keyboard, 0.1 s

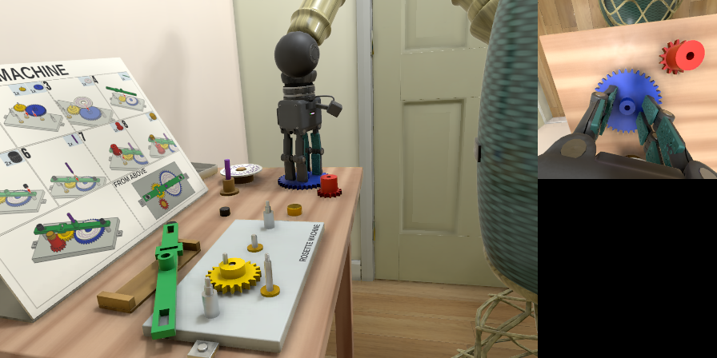R 54 240 846, 0 100 0, -62 0 -78, 43. Camera 268, -2 29 96, 100 8 0

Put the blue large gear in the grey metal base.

> x26
